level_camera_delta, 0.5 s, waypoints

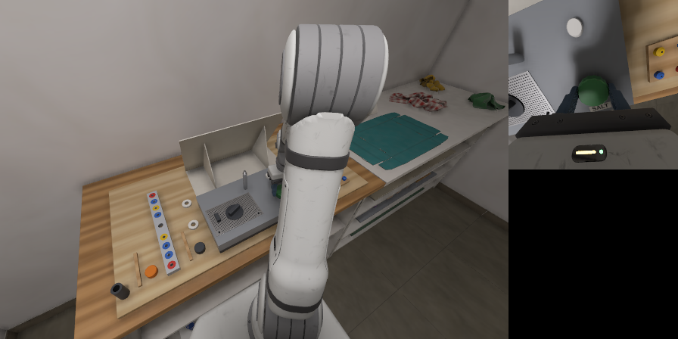R 104 572 491, 0 100 1, 96 -1 29, 56. Base. Camera 660, 0 69 73, 100 0 0

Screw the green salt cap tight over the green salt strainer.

R500501498500617502496 B500500500
